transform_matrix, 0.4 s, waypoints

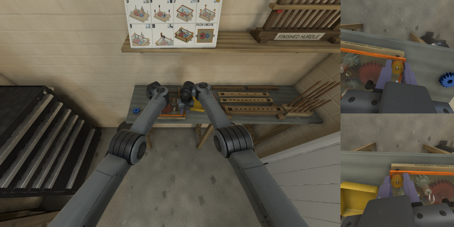R 674 -94 69, 0 0 -100, -21 98 0, 26. L 675 84 69, 0 0 -100, 2 100 0, 24. Base. Head 0 56. Camera 231 0 707, 56 0 -83, 0 -100 0
right matrix: -0.977 -0.213 0.002 0.674 -0.213 0.977 0.000 -0.094 -0.002 -0.001 -1.000 0.069; gripper: 0.026
left matrix: -1.000 0.016 -0.003 0.675 0.016 1.000 -0.005 0.084 0.003 -0.005 -1.000 0.069; gripper: 0.024
base: 0.000 0.000 0.000
head: -0.002 0.978

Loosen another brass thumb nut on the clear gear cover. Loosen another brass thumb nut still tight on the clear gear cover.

right matrix: -0.946 -0.323 0.002 0.674 -0.323 0.946 0.000 -0.095 -0.002 0.000 -1.000 0.068; gripper: 0.038
left matrix: -0.995 -0.099 -0.002 0.675 -0.099 0.995 0.002 0.084 0.002 0.002 -1.000 0.068; gripper: 0.035
